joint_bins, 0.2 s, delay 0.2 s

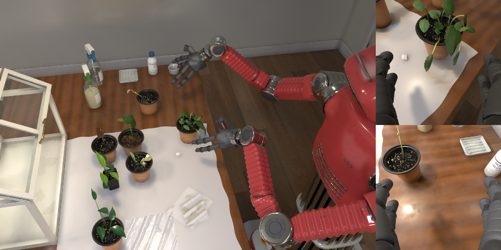R joints 20 45 30 98 -135 79 -97, 561 -642 146, 76 -13 -64, -17 -98 0, 126, tips 19 -74 147, 18 74 147, -18 74 147, -18 -74 147. L joints 70 -3 -82 98 -157 64 -40, 483 -281 101, 51 -64 -58, -78 -63 0, 126, tips 18 74 147, 18 -74 147, -18 -74 147, -18 74 147. Torso joints 325. Camera 719 616 1158, -11 -67 -73, -99 16 0

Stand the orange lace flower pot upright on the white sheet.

128 128 128 128 128 128 128 255 128 128 128 128 128 128 128 128 128 128 128 128 132 130 132 136 133 135 129 255 128 128 128 128 128 128 128 128 128 128 128 128 128
